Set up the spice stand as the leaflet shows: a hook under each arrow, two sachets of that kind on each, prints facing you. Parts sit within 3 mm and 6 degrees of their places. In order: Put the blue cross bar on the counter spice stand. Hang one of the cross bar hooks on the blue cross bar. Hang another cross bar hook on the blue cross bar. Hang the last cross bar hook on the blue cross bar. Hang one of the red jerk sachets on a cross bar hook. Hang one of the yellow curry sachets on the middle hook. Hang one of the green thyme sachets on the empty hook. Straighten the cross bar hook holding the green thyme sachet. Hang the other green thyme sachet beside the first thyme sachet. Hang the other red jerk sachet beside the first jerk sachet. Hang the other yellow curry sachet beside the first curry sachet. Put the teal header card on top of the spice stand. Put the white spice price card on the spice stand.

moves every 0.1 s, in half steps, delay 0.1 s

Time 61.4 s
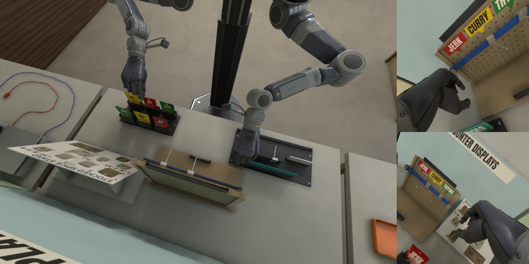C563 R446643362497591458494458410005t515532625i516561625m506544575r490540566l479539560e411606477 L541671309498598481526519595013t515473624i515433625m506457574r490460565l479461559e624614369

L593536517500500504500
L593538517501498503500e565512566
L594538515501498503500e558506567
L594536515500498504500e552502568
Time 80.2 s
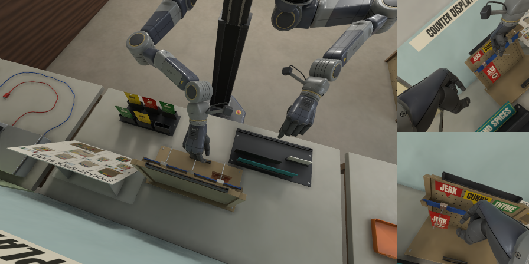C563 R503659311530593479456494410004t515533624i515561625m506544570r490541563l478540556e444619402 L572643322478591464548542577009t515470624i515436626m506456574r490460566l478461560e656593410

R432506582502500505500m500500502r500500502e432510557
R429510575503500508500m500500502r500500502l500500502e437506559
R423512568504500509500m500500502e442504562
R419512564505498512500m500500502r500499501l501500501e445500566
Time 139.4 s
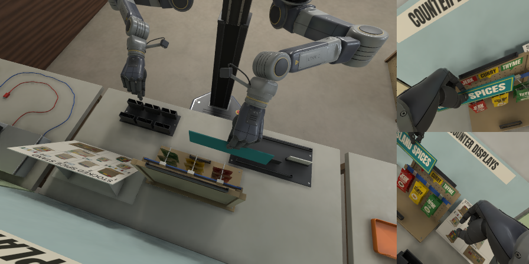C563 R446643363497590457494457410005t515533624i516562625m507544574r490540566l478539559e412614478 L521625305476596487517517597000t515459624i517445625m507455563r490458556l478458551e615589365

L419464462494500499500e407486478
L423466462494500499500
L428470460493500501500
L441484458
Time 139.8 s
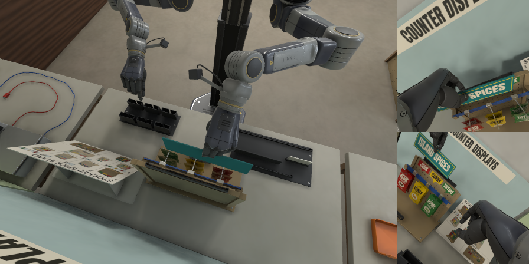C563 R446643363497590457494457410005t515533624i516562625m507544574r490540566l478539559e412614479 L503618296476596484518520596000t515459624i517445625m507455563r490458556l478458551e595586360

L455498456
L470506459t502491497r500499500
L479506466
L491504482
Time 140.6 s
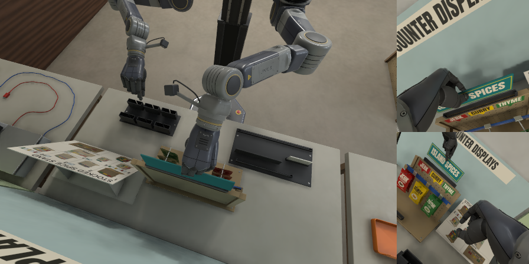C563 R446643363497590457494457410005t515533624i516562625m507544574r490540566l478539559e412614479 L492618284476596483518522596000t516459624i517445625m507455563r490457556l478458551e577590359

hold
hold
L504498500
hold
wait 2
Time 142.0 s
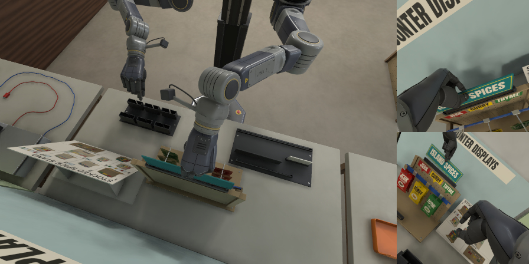C563 R446643363497590457494457410005t515533624i516562625m507544574r490540566l478539559e412614479 L492621284481598491518513597000t516459624i517445625m507455563r490457556l478458551e571590360

L499510497e490502502
L496504495e482500504
L490500502e480504503
L490498506501500503500e486504501
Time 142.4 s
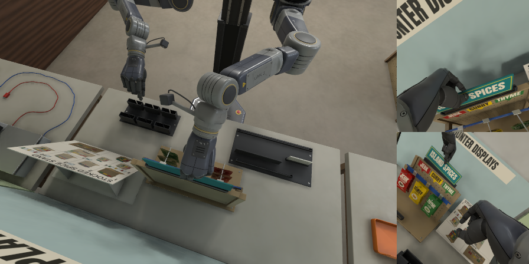C563 R446643363497590457494457410005t515533624i516562625m507544574r490540566l478539559e412614479 L491623283481598491518513597000t516459624i517445625m507455563r490457556l478458551e570590360

L497502505
L507506504502500505500
L511506501501500507500
L511506501501500507500
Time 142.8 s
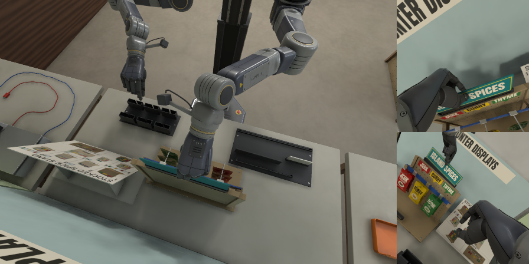C563 R445643363497590457494457410005t515533624i516562625m507544574r490540566l478539559e412614479 L490624284479597492518512598000t516459624i517445625m507455563r490457556l478458551e570591360

L507506504
L505508503
L504510502
L503510504
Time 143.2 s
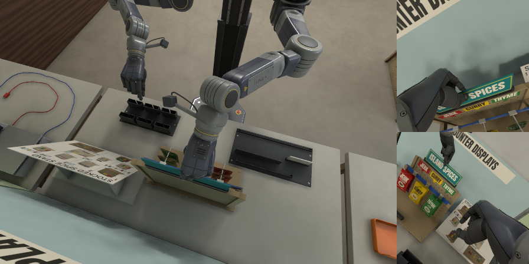C563 R446643363497590457494457410005t515533624i516562625m507544574r490540566l478539559e412614479 L491626284476597492518512598000t516459624i517445625m507455563r490457556l478458551e572593359

L503506504502500501500
hold
L504498502
hold
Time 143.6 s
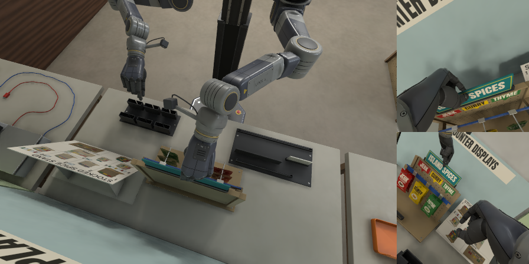C563 R446643363497590457494457410005t515533624i516562625m507544574r490540566l478539559e412614479 L491627284476597493518512598000t516459624i517445625m507455563r490457556l478458551e573593359

R504498500t500494500i499505500
R510502485503502499500t500489500i499511500
R520506466505506498500
R533510438508508497500
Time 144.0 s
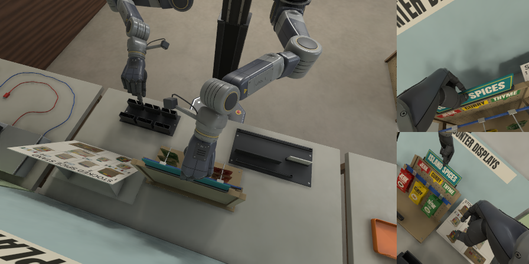C563 R447643361497591459493459409016t515525624i515569625m507544574r490540566l478539559e412615476 L491627284476597493518512598000t516459624i517445625m507455563r490457556l478458551e573593359

R541514418513510498500e498496368
R548514410513512498500e512490357
R549514408512514499500e525490362
R548516410513514498500
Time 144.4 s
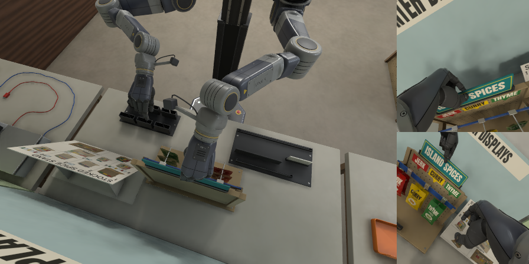C563 R455647343496595468485467407021t515522624i515572625m507544574r490540566l478539559e412615450 L491627284476597493518512598000t516459624i517445625m507455563r490457556l478458551e572594359

R548516410513512498500
R549514408513512498500
R548516410513512498500e566486397 L503498504
R540520424510510498500
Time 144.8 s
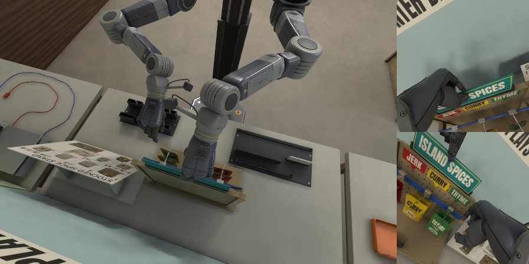C563 R467652320496598480474479406021t515522624i515573625m507544574r490540566l478539559e426612417 L491627284476597493518512598000t516459624i517445625m507455563r490457556l478458551e573594359

R530524443507508499500
R516534470
R506542489500502500500
R500540500
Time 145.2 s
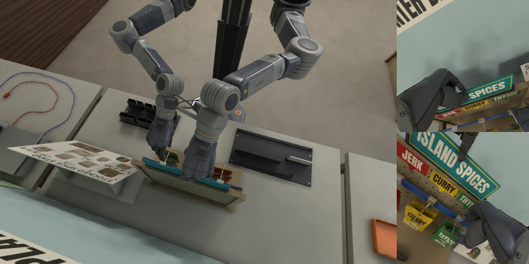C563 R471658312495599484470483406021t515522624i515573625m507544574r490540566l478539559e434613409 L491627284476597493518512598000t516459624i517445625m507455563r490457556l478458551e573593359

R501534503
R501520503
hold
hold
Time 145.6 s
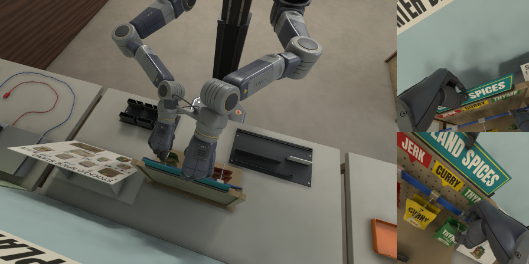C563 R471664312495599484470483406021t515522624i515573625m507544574r490540566l478539559e434618409 L491627284476597493518512598000t516459624i517445625m507455563r490457556l478458551e573593359

Rt500499501
hold
hold
R504500502t500498500
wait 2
R502498501
Rt500497500e501492498
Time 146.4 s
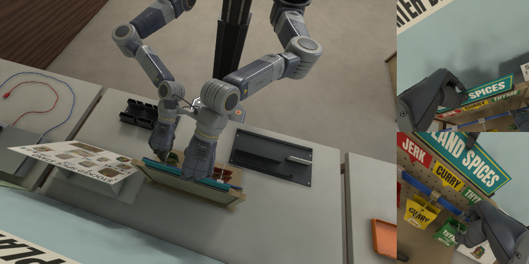C563 R471664312495599484470483406021t515522624i515573625m507544574r490540566l478539559e435618409 L491627284476597493518512598000t516459624i517445625m507455563r490457556l478458551e573594359

hold
Rt500498501
R499500502
R496502503
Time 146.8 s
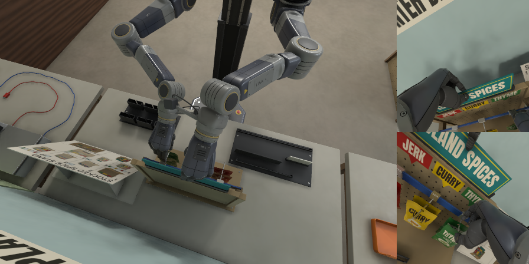C563 R471664311495599484470483406022t515521624i515573625m507544574r490540566l478539559e434616409 L491627284476597493518512598000t516459624i517445625m507455563r490457556l478458551e573593359

R496504500t500505500i500496500
hold
R499502497i500496500
Rt500506499i500497500m500500499
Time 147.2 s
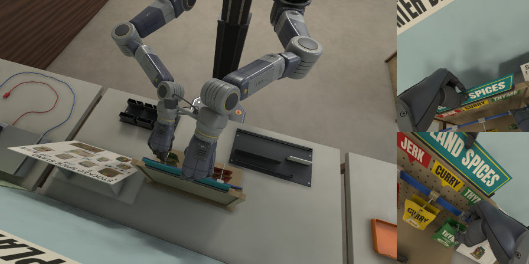C563 R471664311495599484470483406017t515524625i515569625m507544574r490540566l478539559e435617409 L491627284476597493518512598000t516459624i517445625m507455563r490457556l478458551e573593359

R499502497t500510498i501493499m500500497r500500497l501500498
Rt500511497i501491498
Rt499497500i499501500m499500501r500500501l500500501
Rt499492501i499505501r500500502
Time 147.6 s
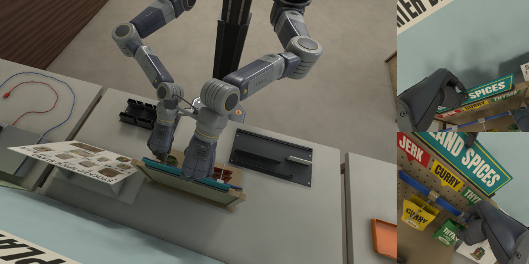C563 R470665310495599484470483406005t515533623i516562624m507544572r490540564l479540558e435617409 L491627284476597493518512598000t516459624i517445625m507455563r490457556l478458551e573593359

Rr500500502
Rt500494502
hold
R501496503
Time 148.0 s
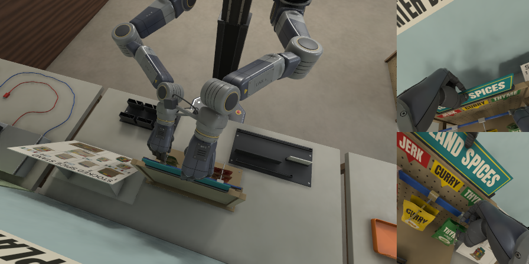C563 R470665310495599484470483406013t515527624i515567625m506544574r490540566l478539560e435617409 L491627284476597493518512598000t516459624i517445625m507455563r490457556l478458551e573593359

R502490505t500497500
R503484508500496500500t500497500
R502484510503486499500t500500499
R501490512507476499500t500502500
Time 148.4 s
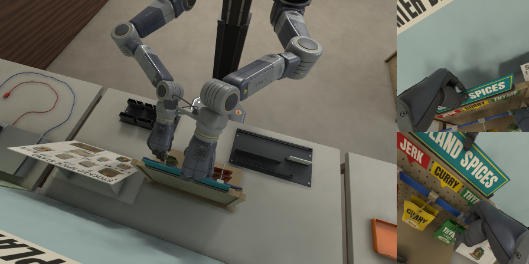C563 R470663311496599484471483406016t515524625i515567625m506544574r490540566l478539560e434616409 L491627284476597493518512598000t516459624i517445625m507455563r490457556l478458551e573593359

R499496515509470500500
R497498514509468500500
R498496512507470499500
R499498511507476499500e495498504
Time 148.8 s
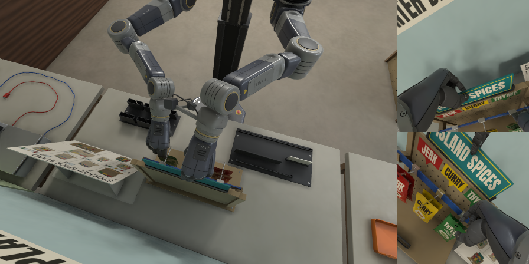C563 R470662314499599489491489401015t515526625i515567625m506544574r490540566l478539560e431616413 L491627284476597493518512598000t516459624i517445625m507455563r490457556l478458551e573593359

R501504507504486500500e500498500
R502508505503494499500
hold
hold
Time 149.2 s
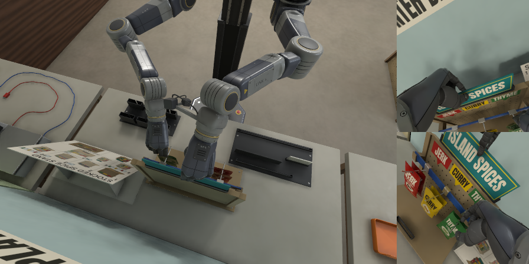C563 R470663315500600493503493400014t515526625i515567625m506544574r490540566l478539560e430615414 L491627284476597493518512598000t516459624i517445625m507455563r490457556l478458551e573593359

R502498501
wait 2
R502502501
R504504502
R503506504
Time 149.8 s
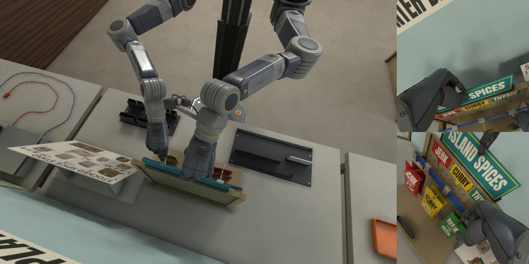C563 R470663315500600493503493400014t515526625i515567625m506544574r490540566l478539560e430616414 L491627284476597493518512598000t516459624i517445625m507455563r490457556l478458551e573593359

R504504505
hold
R502502505
R502504505
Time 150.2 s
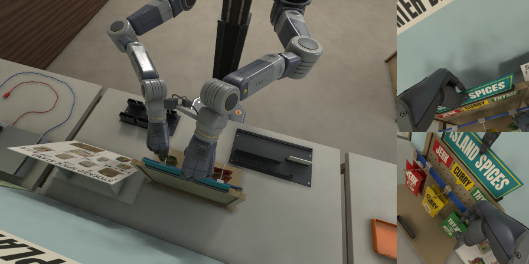C563 R470664315500600493503493400015t515526625i515567625m506544574r490540566l478539560e430616414 L491627284476597493518512598000t516459624i517445625m507455563r490457556l478458551e573593359

R503504506
R503502506
R503502506
R503500506
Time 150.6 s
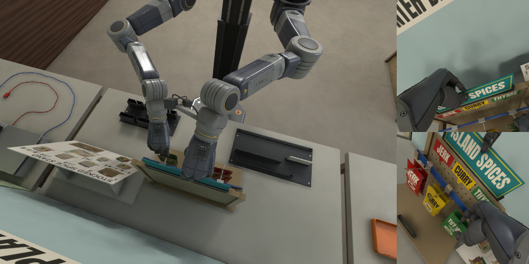C563 R470665316500600493503493400015t515526625i515567625m506544574r490540566l478539560e429617414 L491627284476597493518512598000t516459624i517445625m507455563r490457556l478458551e573593359

hold
hold
hold
R502494501
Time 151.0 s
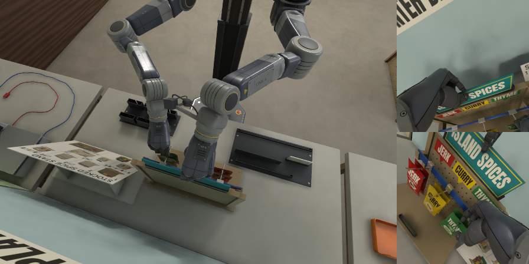C563 R471665317500600493503493400015t515526625i515567625m506544574r490540566l478539560e429617415 L491627284476597493518512598000t516459624i517445625m507455563r490457556l478458551e573593359

R500486500
R500472500
R500460504497500501500e496478500
R491460525495500502500
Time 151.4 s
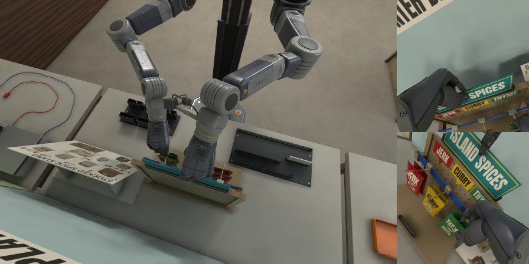C563 R470662316500600493503493400015t515526625i515567625m506544574r490540566l478539560e429616414 L491627284476597493518512598000t516459624i517445625m507455563r490457556l478458551e573593359

R478464547491502500500
R466468568485504499500
R460472585482506500500
R459472591481506501500e454512600
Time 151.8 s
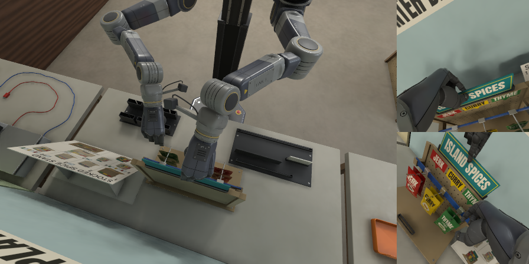C563 R466654325500599486502486401015t515526625i515567625m506544574r490540566l478539560e421614424 L491627284476597493518512598000t516459624i517445625m507455563r490457556l478458551e573593359

R460474589481504501500e463514605
R458474589482504500500e471518611
R458476589482504500500e481522617
R460476585482504500500e493520616
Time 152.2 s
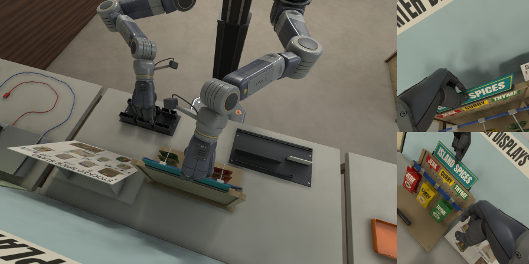C563 R456648344499596471498471404015t515526625i515567625m506544574r490540566l478539560e412617449 L491627284476597493518512598000t516459624i517445625m507455563r490457556l478458551e573593359

R462476580484504501500 Lt503491497
R473482565488504501500
R482486543491504500500
R492494520
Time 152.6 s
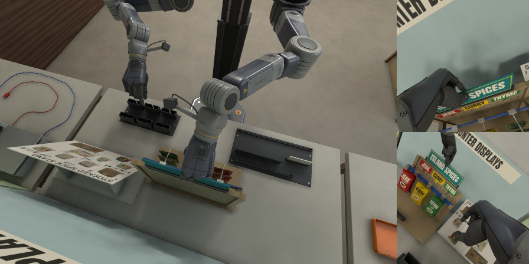C563 R447643361498591459495459409015t515526625i515567625m506544574r490540566l478539560e412622474 L491627284476597493518512598000t516459624i517445625m507455563r490457556l478458551e573594359

R500498504499500502500
hold
hold
L503498504498500499500t501493498i500506498
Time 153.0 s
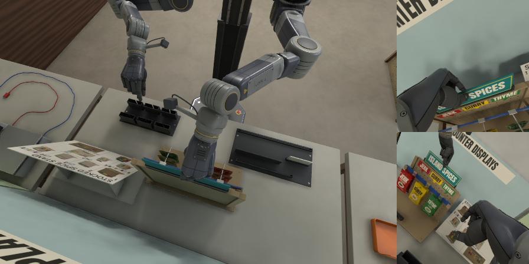C563 R446643363497590457494457410015t515526625i515567625m506544574r490540566l478539560e413623478 L491627284476597493518512598000t516459624i517445625m507455563r490457556l478458551e573594359

R503498504 Lt500498499i500502499
Lt500501500i500499500
L504496502t500502500i500498500
L504482502t501503500i500497500
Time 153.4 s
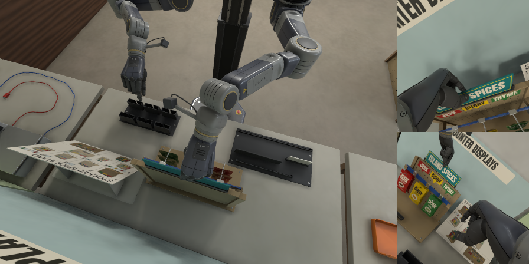C563 R446643363497590457494457410015t515526625i515567625m506544574r490540566l478539560e413623478 L491627284476597492518512598000t516461624i516444625m507455563r490457556l478458551e572593359

L506466506t501504500i500496500
L519462519t500506500i500496500m500501505r500502503l501502502
L537466533i499498501m500501504r500503504l501503503
L559482547t499503500m500501507r500502507l501502506e581482497
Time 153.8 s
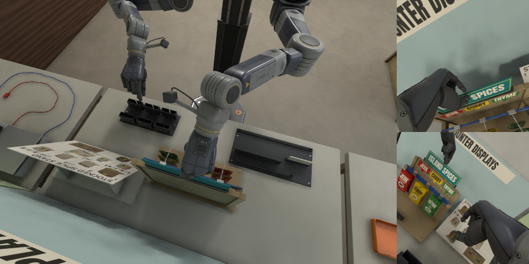C563 R446643363497590457494457410015t515526625i515567625m506544574r490540566l478539560e413623478 L492622286476597492518512598002t516465624i516440625m507455564r490458557l478459552e574591359

L576502558i499500500e601484501
L586522556502500501500m500499504r500501503l500500503
L589536549m500500502r500500502l500500502
L589544545m500500502r500500502l500500502
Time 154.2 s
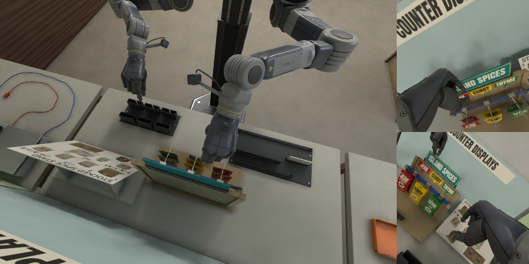C563 R446643363497590457494457410015t515526625i515567625m506544574r490540566l478539560e413623478 L507621297476597492518513598005t515468624i515439625m507456571r490460563l479461557e596588359

L589546542m500500502e595522525
L587546541m500500502r500500501e590520531
L587546541r500500501e582518537
L588546539
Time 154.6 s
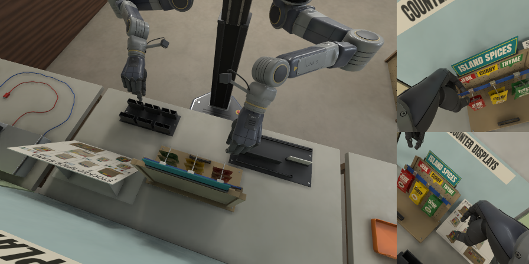C563 R446643363497590457494457410015t515526625i515567625m506544574r490540566l478539560e413623478 L526631306476597492518513598005t515468624i515439625m507456573r490460565l478461559e617593365

L587548537501500498500
L588548531499500497500
L588550526499500497500e564528554
L586554521500500496500e558522558
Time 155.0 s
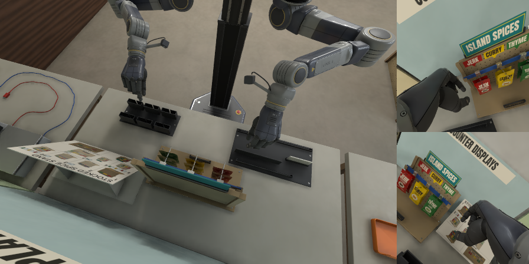C563 R446643363497590457494457410015t515526625i515567625m506544574r490540566l478539560e413623478 L545642314477597492518513598005t515468624i515439625m507456574r490460566l478461559e635599376

L585554518498500495500e552520559
L587556512497500492500
L585554506497500492500
L584560504497500492500
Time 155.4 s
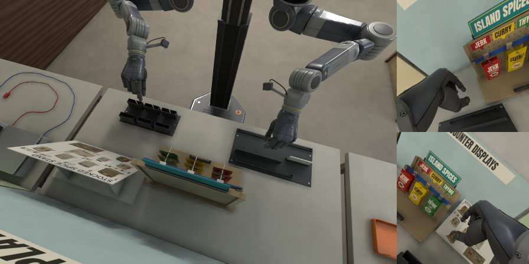C563 R446642363497590457494457410015t515526625i515567625m506544574r490540566l478539560e413623477 L565654317481598490518513597005t515468624i515439625m507456574r490460566l478461559e647604390

L584558499496500491500e528520551
L584558499496500491500e520514544
L584558499497500489500e520514544
L584560499497500489500e515518540
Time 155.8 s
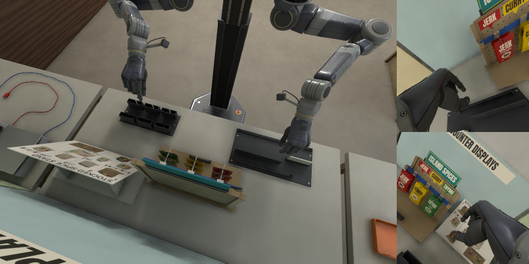C563 R446643363497590457494457410015t515526625i515567625m506544574r490540566l478539560e413623477 L586670317488599488519515597005t515468624i515439625m507456574r490460566l478461559e655610404

L584560499497500492500e513514536
L584558499497500492500e510512532
L584558499496498491500e507512526
L580560504497498494500
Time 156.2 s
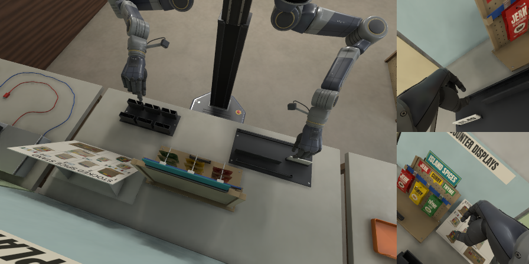C563 R446642363497590457494457410015t515526625i515567625m506544574r490540566l478539560e413623477 L602681317494599486520515597005t515468624i515439625m507456574r490460566l478461559e657612410

L571560506498500495500
L554550508
L534536509
L515518506
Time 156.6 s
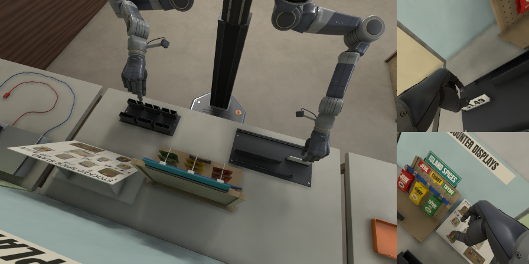C563 R446643363497590457494457410015t515526625i515567625m506544574r490540566l478539560e413623477 L618694317498599484521516597005t515468624i515439625m507456574r490460566l478461559e657614413

hold
L501498503
L499498502498500499500
hold
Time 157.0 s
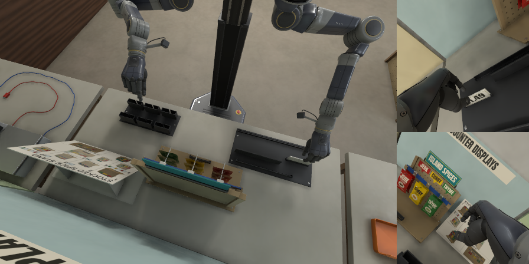C563 R446643363497590457494457410015t515526625i515567625m506544574r490540566l478539560e413623477 L620697318498599484521516597005t515468624i515439625m507456574r490460566l478461559e657615414

hold
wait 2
L499498502
L496498503
hold
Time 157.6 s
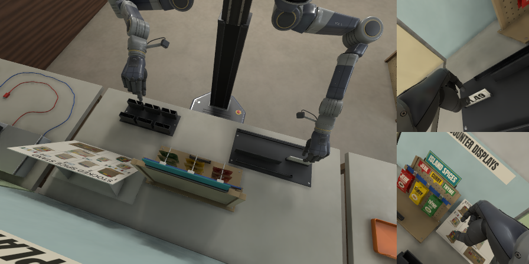C563 R446643363497590457494457410015t515526625i515567625m506544574r490540566l478539560e413623477 L620697318499599484521516596005t515468624i515439625m507456574r490460566l478461559e657615414

hold
hold
L499512502
L500524500502500501500
L500532500
